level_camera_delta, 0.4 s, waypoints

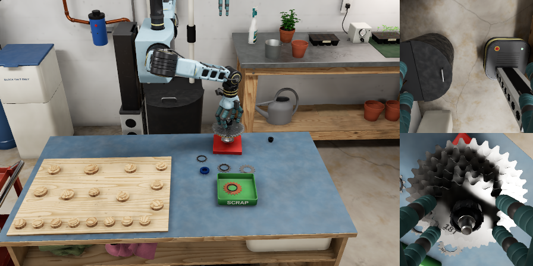R 129 890 1373, 0 100 0, 79 0 61, 57, tips 19 -37 131, 19 36 131, -19 36 131, -19 -36 131. L 137 633 2153, 0 100 0, -1 0 -100, 112, tips 19 66 131, 19 -66 131, -19 -66 131, -19 66 131. Base. Camera 1031, 0 57 82, 100 0 0

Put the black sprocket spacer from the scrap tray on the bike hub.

R499491500500499500503t500499500i500501500m500502500r500497500 L500500500500500500500 B500500500
